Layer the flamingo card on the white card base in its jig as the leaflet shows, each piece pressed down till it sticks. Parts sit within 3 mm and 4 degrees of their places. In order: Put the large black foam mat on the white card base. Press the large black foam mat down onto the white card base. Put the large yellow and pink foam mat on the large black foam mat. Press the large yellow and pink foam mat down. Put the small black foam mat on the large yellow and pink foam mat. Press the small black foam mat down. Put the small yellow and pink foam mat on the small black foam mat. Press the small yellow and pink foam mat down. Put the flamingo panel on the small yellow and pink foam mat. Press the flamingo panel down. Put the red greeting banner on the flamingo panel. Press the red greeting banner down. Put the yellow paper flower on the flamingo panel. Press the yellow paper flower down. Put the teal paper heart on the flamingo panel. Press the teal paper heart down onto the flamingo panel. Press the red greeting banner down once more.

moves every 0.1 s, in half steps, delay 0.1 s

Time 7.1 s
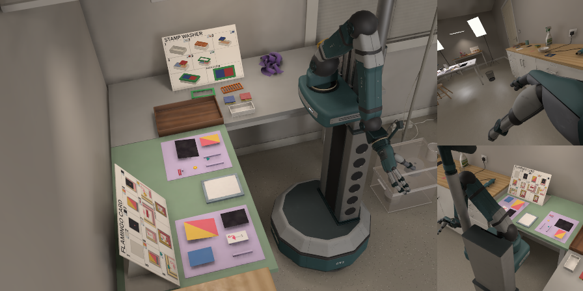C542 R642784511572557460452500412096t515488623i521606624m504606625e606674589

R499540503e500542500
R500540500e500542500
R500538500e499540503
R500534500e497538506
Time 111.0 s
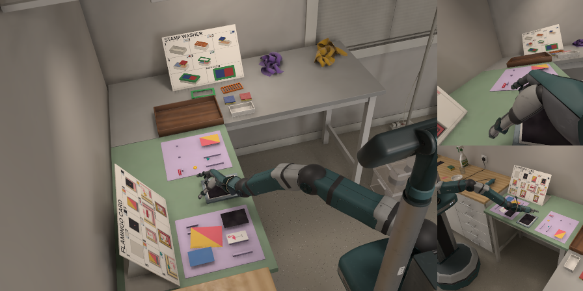C542 R451825556417555500492489599067t515491624i515602625m506543575e553748484

hold
B499500500
B493500500
B481500500
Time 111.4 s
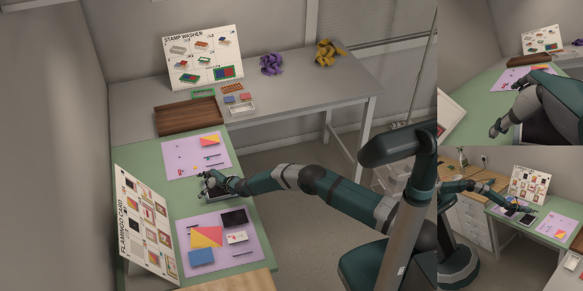C542 R451825557416555500492489599067t515491624i515602625m506543575e553749484

B468500500
B456500500
B446500500
B439500500
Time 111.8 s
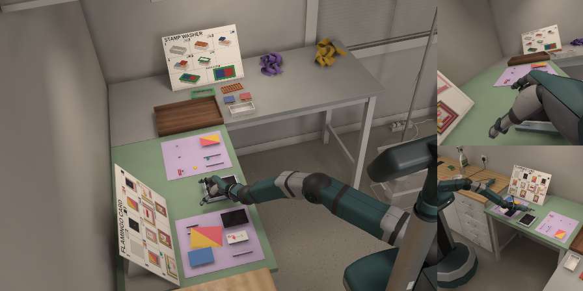C542 R454825545416555500492489599067t515491624i515602625m506543575e555749472

B437500500
B438500500
B441500500
B447500500
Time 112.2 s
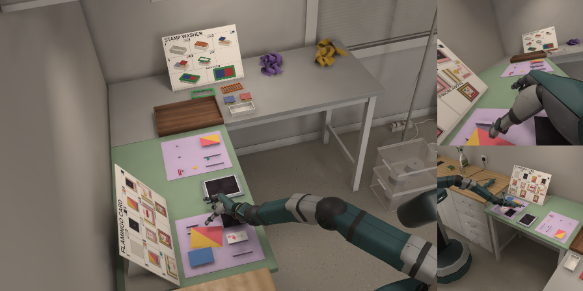C542 R459825519416555500492489599067t515491624i515602625m506543575e561749447

B456500500
B469500500
B482500500
hold
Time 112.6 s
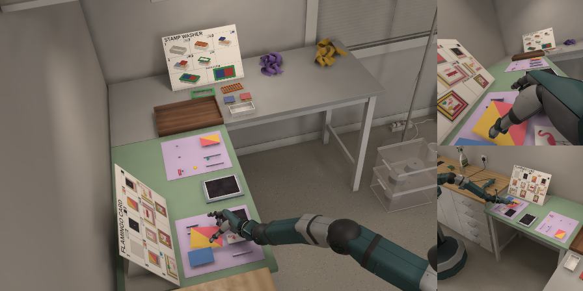C542 R464825500416555500493489599067t515491624i515602625m506543575e565749428

hold
hold
hold
hold
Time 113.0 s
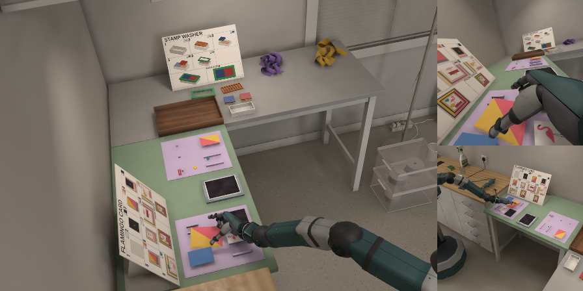C542 R464826499416555500493489599067t515491624i515602625m506543575e566749427

hold
R490516499t500504500i500496500
R483532498501498502500t500504501m500500499
R485538497t500503500m501500500
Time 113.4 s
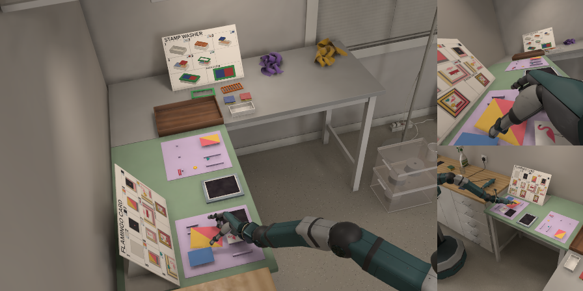C542 R463826499416555500492489599065t515492624i515601625m506543575e565750427

R490532499t500503501i500501500m500500499
R497522499t500501500i500504499m500500501
R500514500t500503500i500503499m500500499
R501510502t499507501i500497501m500500497
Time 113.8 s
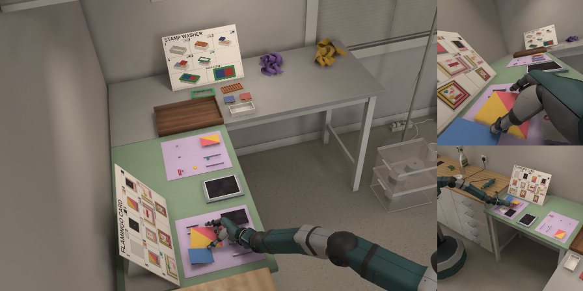C542 R461833499416554499491489599059t516496625i515596627m506543574e565759426

R501508502502500499500t499511501i500493501
Rt498511502i500494501m500500497
R501508506m500500497
Rt497508500i500498500m500500497
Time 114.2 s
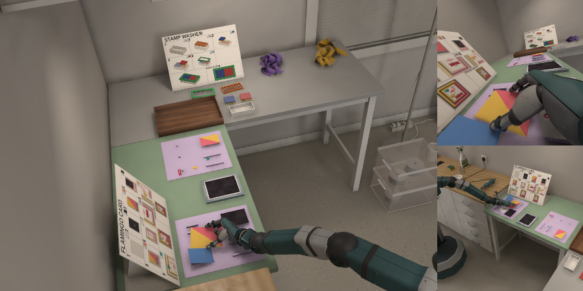C542 R461833498416554499491489599051t518500626i515589628m506543571e565759426

Rt497507500m500500497
Ri500499500m500500497
Rt498487498i499512497m500500506
Rt497484497i499514496
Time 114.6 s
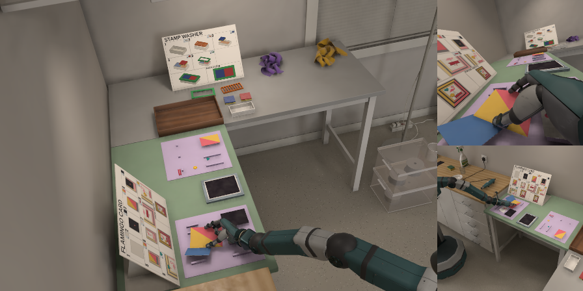C542 R460834498416554499491488599043t517507626i516587628m506544567e565761426

Rt497483497i499514496
R502496499t496488497i500504499
R502490499t497494499i500499501
R500488500t498499499
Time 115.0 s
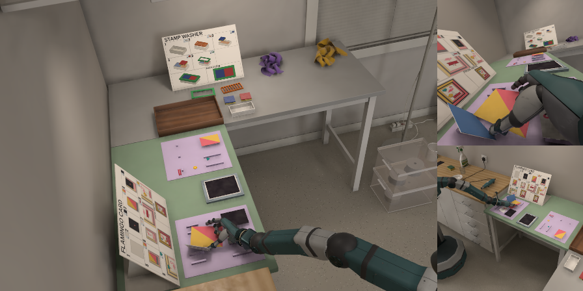C542 R461834499416554499491488599066t516492624i515601624m506543574e565760426

R500490500t500504501
R500490500t501506501
R500490500
R500488500
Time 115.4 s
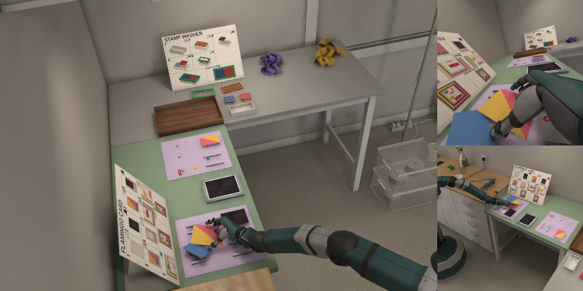C542 R461832499416554499491488599064t514493624i515599626m506543574e565758426

R500486500
R500482500
R500482500
R500488500
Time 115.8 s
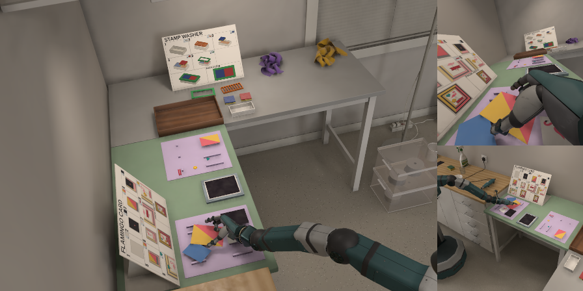C542 R461829499416554499491488599061t515495624i515599626m506543574e565755426

hold
hold
hold
R519500501503500496500
R536500503504500491500
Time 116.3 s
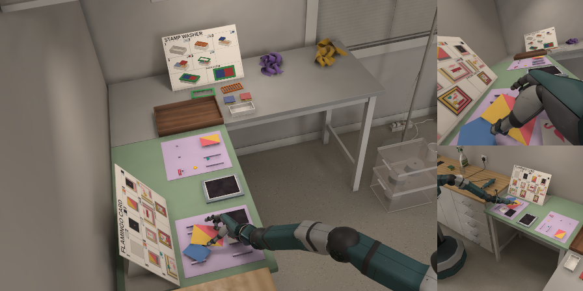C542 R461828499416554499491488599061t515495624i515599626m506543574e565754426

R544504505506500490500
R540514503506500490500
R524522503505500493500
R510522501
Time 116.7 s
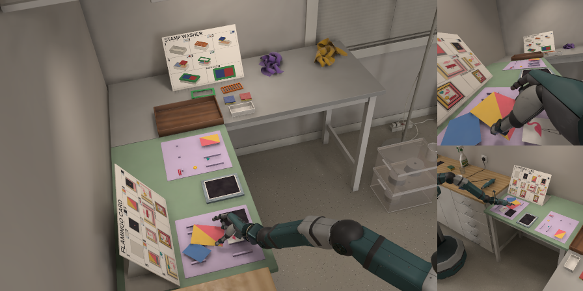C542 R469829500420560501490485598061t515495624i515599626m506543574e567747428

R503518501
R500512500
R500506504
R500502512
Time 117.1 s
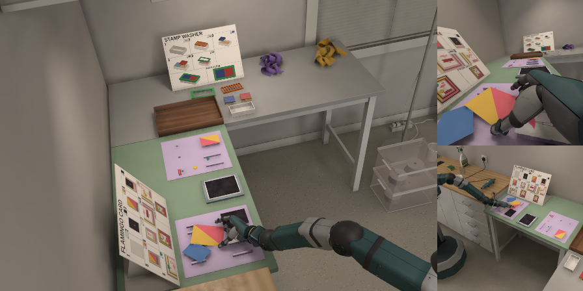C542 R470833500421561502490484598061t515495624i515599626m506543574e567750428

R500502516500502500500
R501502518
R502500517500502500500
R502500517
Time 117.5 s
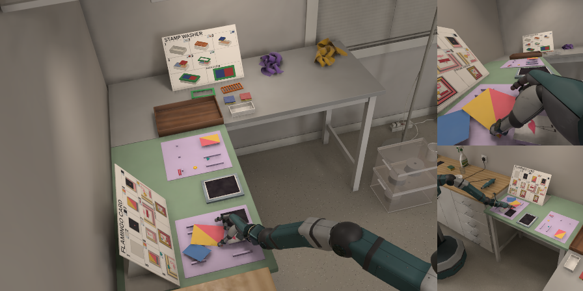C542 R470833503421561502491484598062t516494624i515599626m506543574e567752429

R502500520500502500500
R503500519500502500500t499502501
R502500517
R501500515
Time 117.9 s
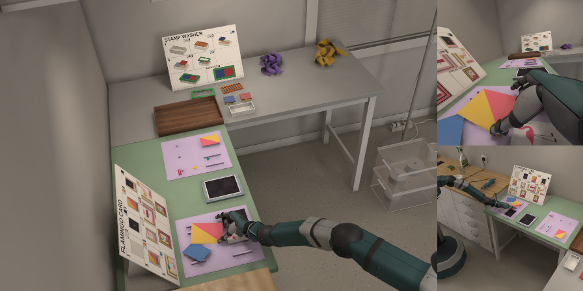C542 R470833506421561503492484598062t516494624i515599626m506543574e568755430

R501500511
R501500506
R503496501t498501500
R503490496
